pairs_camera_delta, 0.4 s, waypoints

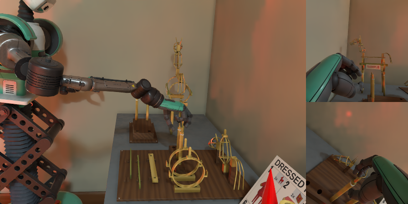R 104 94 1040, 27 91 31, 94 -31 11, 36, tips 15 21 125, 24 72 126, 7 72 125, -10 40 66, -22 39 60. L -303 -76 1493, 82 48 -32, -56 80 -22, 13, tips 15 -33 124, 21 -61 125, 4 -61 125, -12 -62 122, -28 -63 109. Base. Camera 524, 4 -96 -26

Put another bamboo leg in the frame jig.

R: position x=+0 y=+17 z=+4 rotation rx=-0.1 ry=+0.1 rz=-0.2 grip=-1 thumb thumb_x=+0 thumb_y=+0 thumb_z=+0 ring ring_x=+0 ring_y=+0 ring_z=+0 little little_x=+0 little_y=+0 little_z=+0 | L: position x=+0 y=+0 z=+0 grip=+1 thumb thumb_x=+0 thumb_y=+0 thumb_z=+0 index index_x=+0 index_y=+0 index_z=+0 middle middle_x=+0 middle_y=+0 middle_z=-1 ring ring_x=+0 ring_y=+1 ring_z=+0
